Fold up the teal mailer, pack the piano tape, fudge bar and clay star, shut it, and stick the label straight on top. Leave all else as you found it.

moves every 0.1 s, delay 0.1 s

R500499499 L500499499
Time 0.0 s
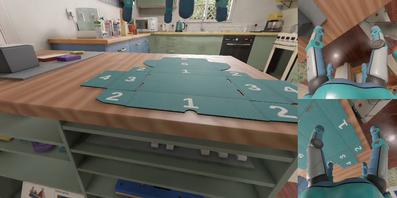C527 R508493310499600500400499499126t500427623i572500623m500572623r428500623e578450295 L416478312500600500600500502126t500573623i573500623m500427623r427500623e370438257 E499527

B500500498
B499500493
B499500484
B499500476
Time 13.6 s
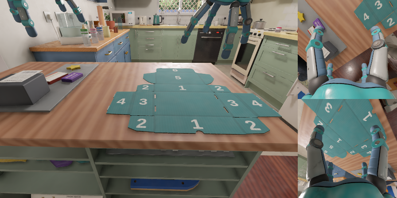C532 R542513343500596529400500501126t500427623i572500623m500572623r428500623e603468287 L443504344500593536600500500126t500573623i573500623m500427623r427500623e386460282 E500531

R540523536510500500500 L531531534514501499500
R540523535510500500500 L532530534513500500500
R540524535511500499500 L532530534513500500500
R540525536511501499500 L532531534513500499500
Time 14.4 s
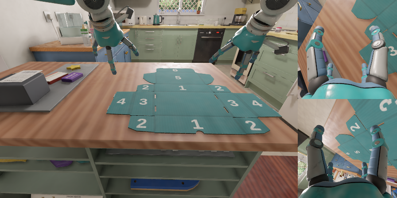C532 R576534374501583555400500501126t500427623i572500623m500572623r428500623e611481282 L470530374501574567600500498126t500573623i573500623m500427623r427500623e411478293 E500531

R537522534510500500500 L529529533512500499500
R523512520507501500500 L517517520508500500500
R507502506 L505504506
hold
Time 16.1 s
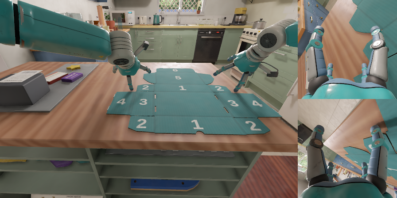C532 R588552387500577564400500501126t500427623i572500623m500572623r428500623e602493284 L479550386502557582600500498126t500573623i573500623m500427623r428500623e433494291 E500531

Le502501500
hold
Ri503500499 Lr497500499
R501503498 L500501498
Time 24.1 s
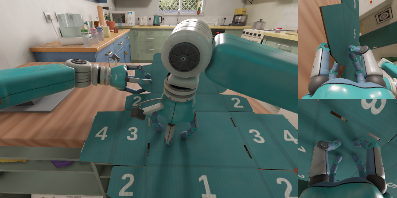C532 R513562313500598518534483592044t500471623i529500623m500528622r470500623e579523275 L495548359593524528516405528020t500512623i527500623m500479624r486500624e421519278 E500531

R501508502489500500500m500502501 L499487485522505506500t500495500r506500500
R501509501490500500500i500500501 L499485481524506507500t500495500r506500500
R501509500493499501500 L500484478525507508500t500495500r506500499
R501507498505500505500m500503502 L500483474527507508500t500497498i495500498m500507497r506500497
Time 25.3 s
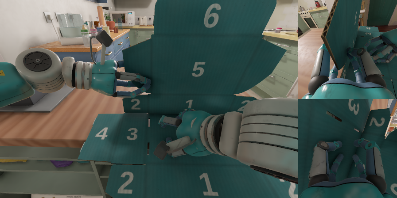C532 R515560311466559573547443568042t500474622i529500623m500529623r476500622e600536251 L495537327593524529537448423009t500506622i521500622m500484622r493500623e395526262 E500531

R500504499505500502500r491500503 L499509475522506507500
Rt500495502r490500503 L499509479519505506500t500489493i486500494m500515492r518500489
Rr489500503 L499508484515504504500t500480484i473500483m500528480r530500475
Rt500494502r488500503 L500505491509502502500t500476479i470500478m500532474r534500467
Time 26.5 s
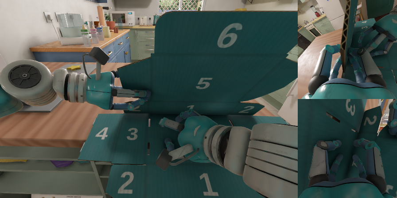C532 R514559311464553577548439564045t500471623i529500623m500529623r474500622e601538245 L495538323593524528536453419008t500507622i513500618m500486621r492500622e393528259 E500531

Rt500493502 L500494546459489488500t500503499i503500499m500497499r497500499
Rr482500503 L500501546460490488500t500518500i517500503m500485501r484500500
L500507543463491489500t500524500i522500505m500478502r481500501
Rr482500502 L499511536468492491500t500517501m500482502r484500501
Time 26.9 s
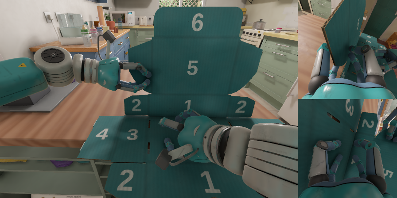C532 R514559311464553577548439564045t500471623i529500623m500529623r472500623e601538245 L495538340593524528534415459028t500519622i522500620m500477621r484500622e401525267 E500531

L487508522480494494500t500506501i511500502m500492501r490500501
L474503509492497498500i505500501m500501501
L467501503497499500500m500506501
Rr482500501 L468500502
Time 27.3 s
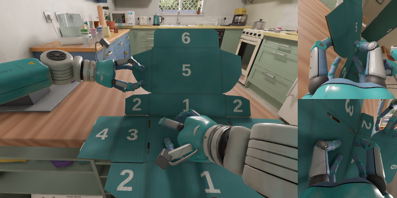C532 R514559311464552577548439564045t500471623i529500623m500529623r471500624e601538245 L486541349593524528529405485049t500529623i537500623m500467623r471500623e403523270 E500531

L469500503499499499500
L470500503498499499500i498500500
L481500501i496500500
Li494500500
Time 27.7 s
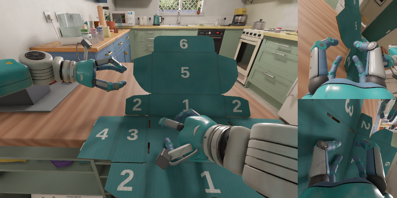C532 R514559311464552577548439564045t500470623i529500623m500529623r471500623e601538245 L474541349593524528528405487045t500529623i536500623m500471624r471500623e398523268 E500531

Li494500500
hold
hold
hold
L501500501i499500500
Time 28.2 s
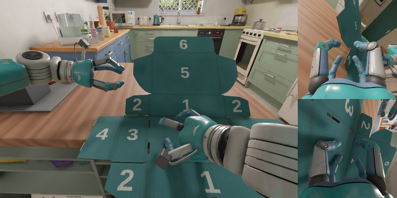C532 R514559311464552577548439564045t500470623i529500623m500529623r471500623e601538245 L474541349593524528528405487045t500529623i530500623m500471624r471500623e397522268 E500531

hold
L501500501
hold
Rt500494501
hold
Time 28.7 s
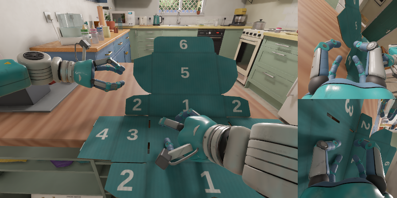C532 R514559311464552577548439564045t500470623i529500623m500529623r471500623e601538245 L474542349593524528528405487045t500529623i529500623m500471624r471500623e398522268 E500531

R502503499e496506485 L500496500
R501496499e481514460 L500489500e500491500
R501487499t500496501e468513445 L500482500e501483500
R502479499t500501500i498500499m500499500r495500500e462505445 L500477499e501478500
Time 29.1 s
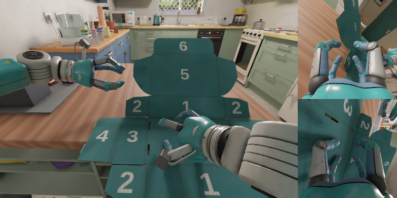C532 R514560311464554576548440564050t500466624i529500623m500529623r462500624e597543238 L474541349593524528528405488045t500529623i529500623m500471624r471500623e398523267 E500531

R501478499501500501500t500511497i488500496m500490497r518500496e461497453 L500479499e501479500
R500485499t500520493i476500490m500477491r535500489e462497461 L500486499e501485500
R500493499t500501500i503500501m500502501r502500500e468501471
Rt500495502r497500502e482503485
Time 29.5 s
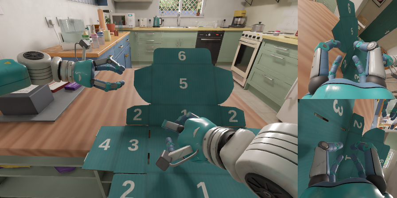C532 R515561311464553576548440564024t500479620i515500619m500516619r480500619e578551215 L474542349593524528529405487045t500529623i529500623m500471624r471500623e398522268 E500531

Rt500492503r491500504
R500498500t500497501
L500498500
R503498500499497497500t500494500i506500500m500506500r495500500 L499499495496499500500t500506500i506500500m500494499r494500500
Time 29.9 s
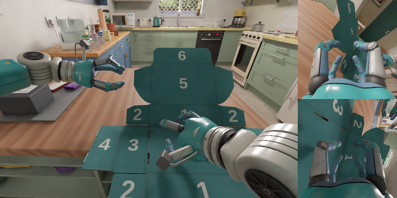C532 R515561311464553577548440564043t500471623i528500623m500528623r471500623e576552214 L474542349593524528528405487045t500529623i529500623m500471624r471500623e398522267 E500531

R512497501494489490500t500486500i514500500m500514500r487500500 L497502479484496499500t500514500i514500500m500485499r485500500
R520497503489481483500t500479500i521500500m500522500r479500500 L494505465473494497500t500521500i522500500m500478500r478500500
R522499504487477479500t500476500i526500500m500526500r474500500 L492506460468493497500t500525500i526500500m500474500r474500500
R522501505486476479500t500474500i528500500m500528500r472500500 L492505460468493497500t500526500i528500500m500473500r473500500
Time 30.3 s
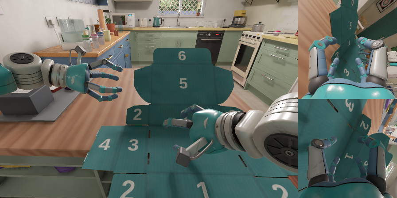C532 R522561312461571559517443580085t500450624i548500624m500549624r451500624e590547231 L472544337591531526525406522087t500551624i550500624m500450624r450500624e387521261 E500531

R523502505486476479500t500477499i524500499m500524499r476500499 L493505460468493497500t500521500i523500500m500477500r477500500
R524502504486476479500t500486499i515500499 L493506459467493497500i514500499r486500499
R523502504486477479500t500493499 L493505460467493497500t500506499m500494499
R522501505486477479500t500498500 L493505460467493497500
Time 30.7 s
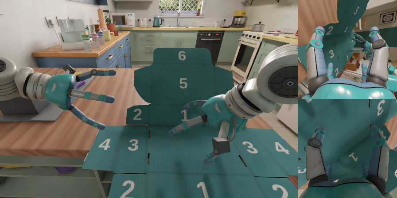C532 R532563313471591529471463588126t500427623i572500623m500572623r428500623e600535252 L469547319590538520516427567126t500572623i572500623m500428623r428500623e375514254 E500531

R521501504486476479500 L493505460468493497500t500501500
R521504504487477480500t500501500 L493506460468493497500
R518511503489481483500 L493506460468492497500
R513518502492486487500 L496506460468492497500
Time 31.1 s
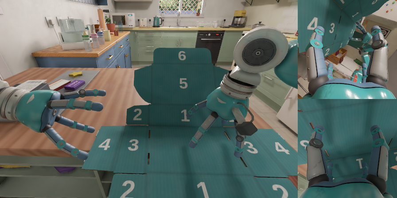C532 R540565315491599506439490578126t500427623i573500623m500573623r427500623e600526264 L466550304590541513505461592126t500573623i572500623m500427623r428500623e369510250 E500531

R506520501496492493500 L504506458468491497500
R502519500 L514507455469490497500
R500516499 L524508454470489498500
R500512499 L531508454472488499500
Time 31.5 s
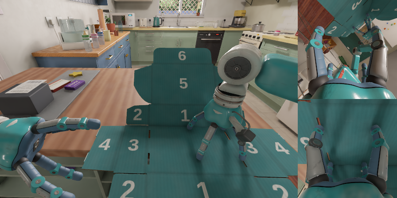C532 R543574315500600500431500572126t500427623i573500623m500573623r427500623e597524267 L471554283591541507487513598126t500573623i572500623m500427623r428500623e364504247 E500531

R500508499 L530507459475489499500
Rt500501501 L526506465478491498500
L525507467478491499500e526494537
L530510462475489500500e533510532
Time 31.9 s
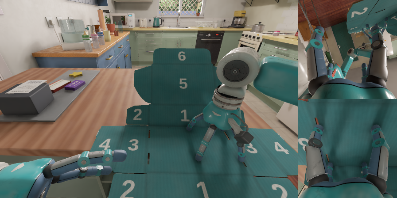C532 R543574315500600500430500572126t500426623i573500623m500573623r427500623e597525267 L484557266591541507473546585126t500573623i572500623m500427623r428500623e373499264 E500531

Rt500502501m500500501r501500501 L536514461476488501500
L544521474485489503500
Ri499500501 L545524489494491505500
L528516498
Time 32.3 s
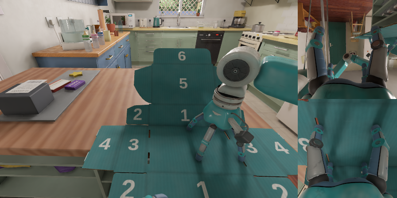C531 R543573315500600501430500572126t500426623i573500623m500573624r427500623e597524267 L502566255588546512459563566126t500573623i572500623m500427623r428500623e394511274 E500531

L509505500
Rt500503501i498500501
hold
Rr502500500
Ri498500500m500500499
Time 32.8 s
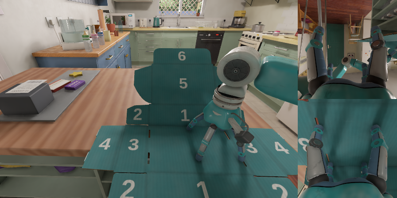C531 R543573315500600501430499572126t500426623i573500623m500573624r427500623e597524267 L504567255588547512458562566126t500573623i572500623m500427623r428500623e397513275 E500531

L500499502
hold
Rt500504502i498500501r502500501
hold
Rm500500501
Rr502500502
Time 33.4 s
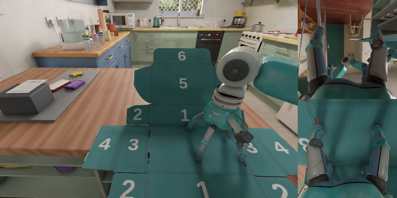C532 R543574315500600500430500572126t500426623i573500623m500573622r427500623e597524267 L504567255588547512458562566126t500573623i572500623m500427623r428500623e397513275 E500531

L511502504499497502500
Ri497500501m500499500 L530508510499492503500e537510509
Rt500504501m500499500 L536507517500489503500
L529501523500488502500
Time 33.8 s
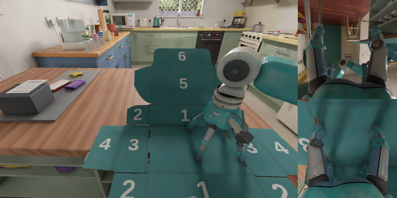C532 R543574315500600500430500572126t500427623i573500623m500573623r427500624e597525267 L512570258585549519451562562126t500573623i572500623m500427623r428500623e404515277 E500531

Rt500505502r503500501 L517491521499491502500
Ri497500502 L508481512499496503500
L504476507499499504500
L503474508499501504500
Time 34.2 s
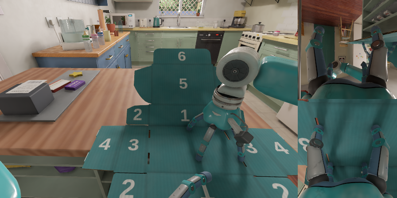C531 R543574315500600500431500572126t500427623i573500623m500573623r427500623e597524267 L518565265581553527442560555126t500573623i572500623m500427623r428500623e414514281 E500531

L502475512499502505500t500499500e511465520
Rr503500500 L502477516500502506500
Rm500499501 L503480520500502506500
L503483522499503506500t500499500
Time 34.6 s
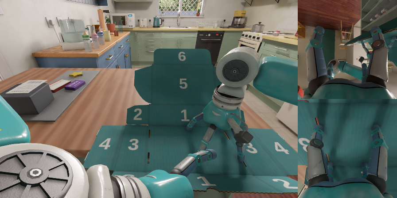C531 R543574315500600500431500572126t500427623i573500623m500573623r427500623e597524267 L519556270577559524438557554126t500573623i572500623m500427623r428500623e418501288 E500531

L504487525499503506500
Rt500505501 L504491527500502506500
L503495528500502505500
Rr503500502 L502500529501503504500
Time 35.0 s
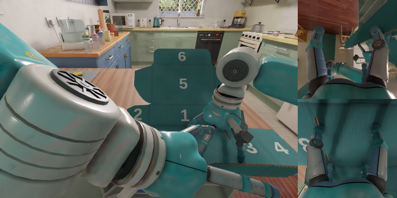C531 R543574316500600500431500572126t500427623i573500623m500573623r427500622e597525267 L520552281571567520435553554126t500572623i572500623m500427623r428500623e423483294 E500531

L501503526501502502500t500501500
Rt500505502i496500501 L501503519
L500501503501502500500
L499497483t500502499e501502500
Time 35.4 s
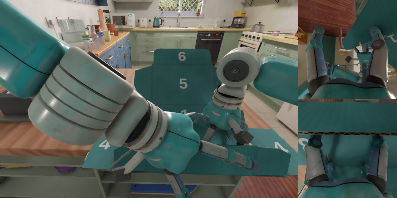C531 R543574316500600500431500572126t500427623i573500623m500573623r427500623e597525267 L520553287570569520434552555126t500571624i572500623m500427623r428500623e423480295 E500531

Rr504500502 L498500469t500502499e501511499
Rm500498500 L498507465e502522497
L487511470500502500500t500503499e492523495
Rt500506502 L470513481500504500500t500501500e474514494
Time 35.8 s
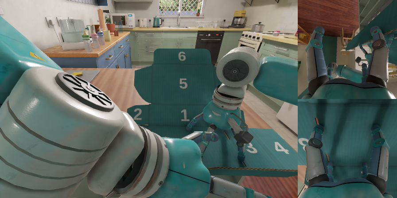C532 R543574315500600500431500572126t500427623i573500623m500573623r427500623e597524267 L519554274570568519435551556126t500573623i572500623m500427623r428500623e424484294 E500531

Rt500506503m500498501 L455513492500505500500e457504493
L448511498499506501500
L454504508499508501500t500499500
Rr504500501 L468494519500511502500
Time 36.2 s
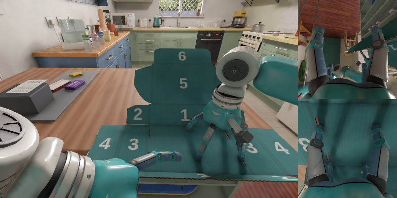C532 R543573315500600500431500572126t500427623i573500623m500573623r427500623e597524267 L500560271571569513439551561126t500573623i572500623m500427623r428500623e408487291 E500531

L489487526500513502500
Rr504500501 L511484530500513502500
L528487524500509502500t500501500
Ri496500502 L538494513
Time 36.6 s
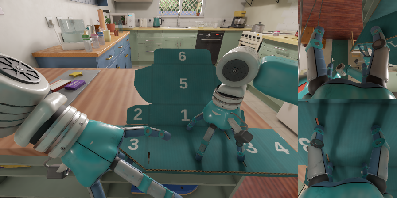C532 R543574315500600500431500572126t500427623i573500623m500573623r427500623e597524267 L500554283570571500450549571126t500574622i572500623m500427623r428500623e410467293 E500531

L530499506500502501500
L511501505500502500500t500498501
L484501510500503499500
Rm500497502 L457501515500505499500
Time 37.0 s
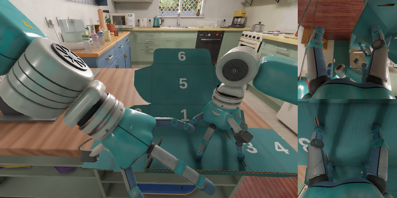C532 R543573315500600500431500572126t500427624i573500623m500573623r427500623e597524267 L506554285570572498452549573126t500573623i572500623m500427623r428500623e418466295 E500531

Rt500505501 L444501522500508499500
L444502528499511499500
Rm500497501r504500502 L456503540499514499500
L470504553500518500500
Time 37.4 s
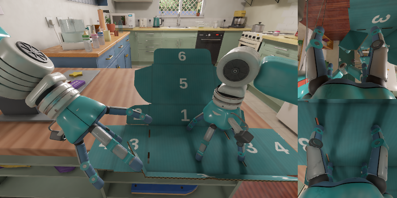C531 R543574316500600500431500572126t500427623i573500623m500573624r427500623e597524267 L481555298569571486465550579126t500573623i572500623m500427623r428500623e400462290 E500531

L482506557500519500500
Rt500506502 L491509553500516500500
Rr505500502 L498511547500512500500
Ri495500502 L505512540500509500500
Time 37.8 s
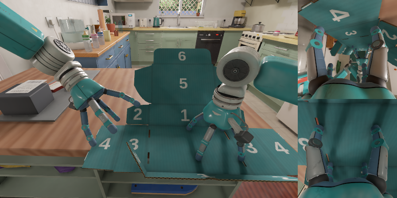C532 R543573315500600500431500572126t500427623i573500623m500573623r427500623e597524267 L475558318564571471484550585126t500573623i572500623m500427623r428500623e408468292 E500531

L511511532500507500500
L520502513500501500500
L529492493500495500500
L529485480501488501500
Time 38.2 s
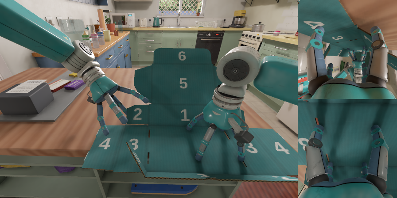C532 R543573315500600500431500572126t500427623i573500623m500573623r427500623e597524267 L483561326563571468487550586126t500575622i572500623m500427623r428500623e421478294 E500531

Rt500506503 L529481472501483500500
L533484472500480500500t500494503
L535490482500476502500t500495502
L537494491499479502500
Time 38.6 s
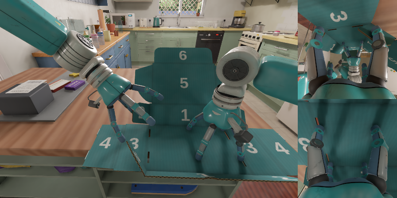C532 R543573316500600500431500572126t500428624i573500623m500573623r427500623e597524267 L494555318568572487464548580126t500574623i572500623m500427623r428500623e417467294 E500531

L538497495499487501500t500497501
Ri496500501 L533501496500494500500t500497501
L520500500501499499500i501500500
Rt500505502 L497500499508507496500
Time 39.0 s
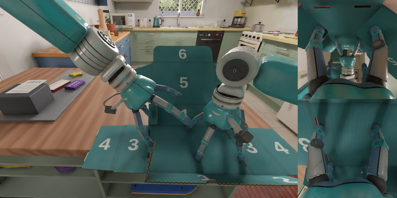C532 R543573315500600500430500572126t500427624i573500623m500573623r427500623e597524267 L509554316568573499450547573126t500572623i573500623m500427623r428500623e427463295 E500531

L471500497518515493500
L453501497523520491500t500499500
Rt500505501 L448501497525522491500t500501500
L449501496525523491500t500502499
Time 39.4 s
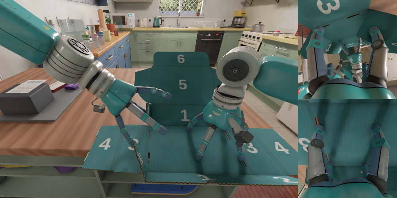C532 R543573315500600500430500572126t500427623i573500623m500573623r427500623e597524267 L492555315575566501478525594126t500571624i573500623m500427623r428500623e403472291 E500531

L450500496525523491500
Ri496500502 L463500497519516493500
Rt500506502 L483500499508507497500
hold
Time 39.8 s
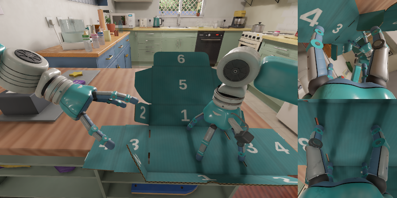C531 R543574315500600500430500572126t500427623i573500623m500573623r427500623e597524267 L477555313581559498502500600126t500572623i573500623m500427623r428500623e386480282 E500531

L502500501500500500500
L501500501
hold
Lt500503499i502500499m500497499r497500499
Lt500512494i512500494m500488494r487500494
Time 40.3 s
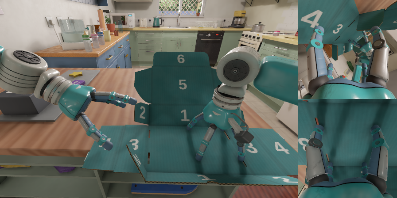C532 R543574315500600500430500572126t500427623i573500623m500573623r427500623e597524267 L477555313581559498502500600126t500572623i573500623m500427623r428500623e386481282 E500531

Rm500497500 Lt500523485i523500485m500477485r476500485
Lt500526480i527500479m500473479r473500479
Ri495500502 Lt500520483i521500481m500478481r480500481
Rm500497501
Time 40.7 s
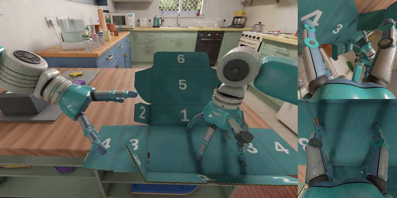C532 R543574315500600500430500572126t500427623i573500623m500572622r427500623e597524267 L477555313581559498502500600126t500598606i598500607m500402607r402500607e386481282 E500531

hold
L500499500t500503497
Rm500497502r505500501 Li501500499r498500498
Li493500508r506500506
Li487500512r514500512
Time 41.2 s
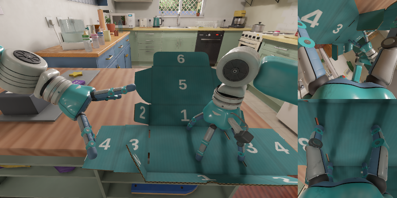C532 R543574315500600500430500572126t500427623i573500623m500573622r427500623e597524267 L477555313581559498502500600126t500603602i603500602m500396600r398500603e386481282 E500531

Rt500506503m500497502 Li486500512r514500512
Rr505500502 Li485500511r515500511
Li484500509r516500509
Li484500509r514500508
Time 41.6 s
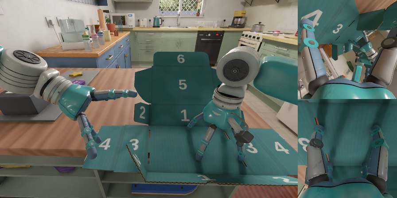C532 R543573315500600500430500572126t500427623i573500623m500573623r428500623e597524267 L477555313581559498502500600126t500604600i588500615m500396600r412500615e386481282 E500531

Li483500507r510500505
Rt500505502r505500503 Li483500506
Rm500497501 Li483500505
Rt500505501 Li482500503
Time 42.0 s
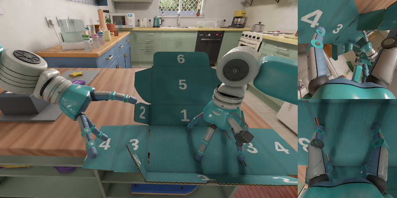C532 R543573315500600500430500572126t500427624i573500623m500573623r427500623e597524267 L477555313581559498502500600126t500605599i568500625m500396600r426500623e386481282 E500531

Rr505500502 Li482500502
Li482500501
Li482500500
Li483500499
